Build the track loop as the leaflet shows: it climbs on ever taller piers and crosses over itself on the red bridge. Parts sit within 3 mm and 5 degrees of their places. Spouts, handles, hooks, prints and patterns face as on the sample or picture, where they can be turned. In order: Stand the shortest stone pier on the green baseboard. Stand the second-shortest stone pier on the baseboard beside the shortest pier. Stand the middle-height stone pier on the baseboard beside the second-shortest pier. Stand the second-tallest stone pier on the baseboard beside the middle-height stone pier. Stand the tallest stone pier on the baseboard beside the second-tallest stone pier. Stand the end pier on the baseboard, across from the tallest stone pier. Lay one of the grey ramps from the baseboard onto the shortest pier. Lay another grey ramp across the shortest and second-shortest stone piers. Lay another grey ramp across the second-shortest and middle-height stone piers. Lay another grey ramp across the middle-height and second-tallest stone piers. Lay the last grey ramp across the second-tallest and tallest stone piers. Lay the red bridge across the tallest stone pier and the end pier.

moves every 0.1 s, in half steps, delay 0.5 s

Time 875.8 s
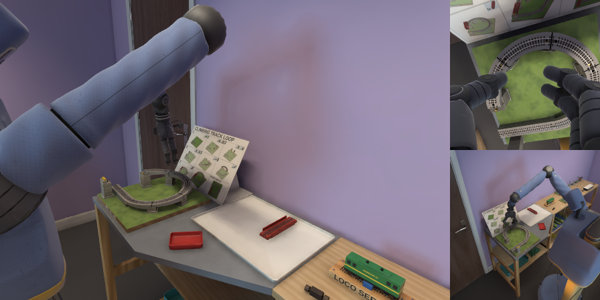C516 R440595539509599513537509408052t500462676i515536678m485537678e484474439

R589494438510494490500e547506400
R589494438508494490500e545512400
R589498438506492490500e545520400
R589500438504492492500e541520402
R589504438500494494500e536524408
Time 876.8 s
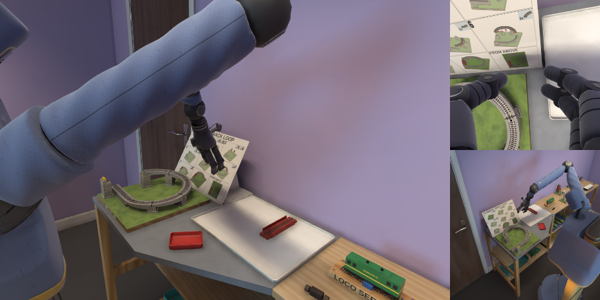C516 R489591506522590537553521418052t500462676i515536678m485537678e512473384

R589518442486494501500e514522453
R587522442486494501500e516528461
R587528442484496503500e528554465
R585536444484496503500e529560471
R581546444486496503500e521546481
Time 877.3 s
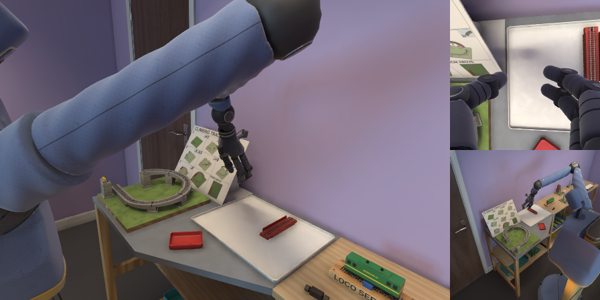C516 R516594489521592532559514420052t500462676i515536678m485537678e519478364

R574552451488496501500e523552485
R560560459490496500500e530568489
R545564468490496500500
R527560481
R512546493496498498500
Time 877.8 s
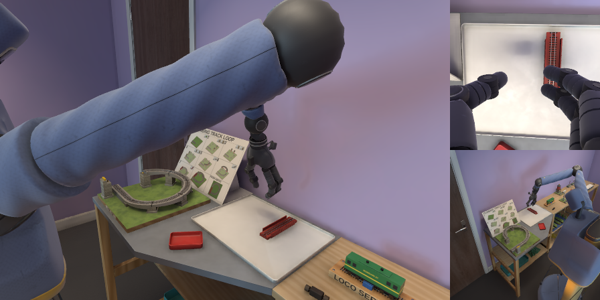C516 R540603473517596520562505422052t500462676i515537678m485537678e524488353

R500532498
R496516500
hold
hold
hold
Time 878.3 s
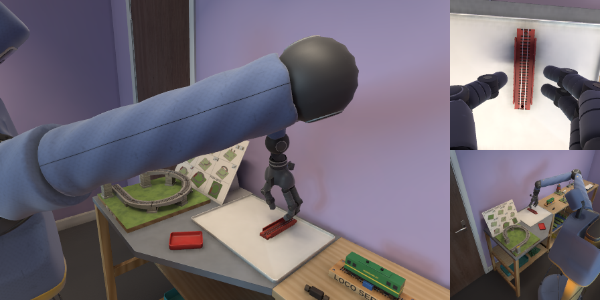C516 R554619465515598513565500424052t500462676i515537678m485537678e530500351

hold
hold
R496496502
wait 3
R496508502
R496522504502500498500
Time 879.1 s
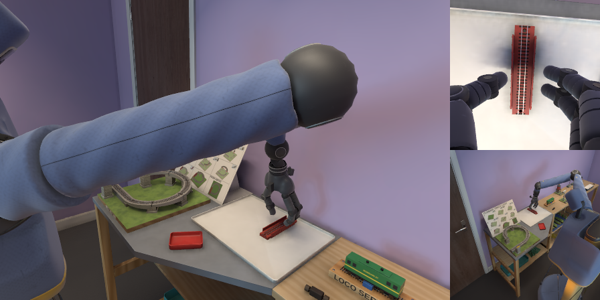C516 R554623465516598513565499424052t500462676i515537678m485537678e531503352

R498534504
R498536502
R496528502
R496516500
R496504500
hold
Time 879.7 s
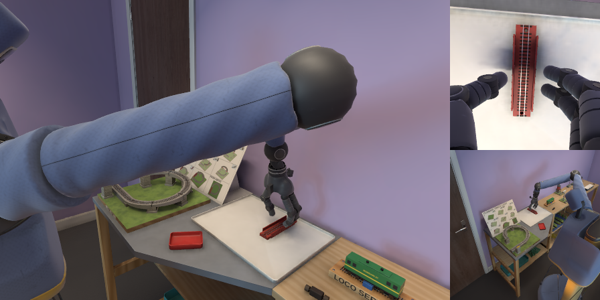C516 R554625465516598513565499424052t500462676i515537678m485537678e531504353

R498498500
hold
hold
hold
R496496500t500504500i500495500m500495500
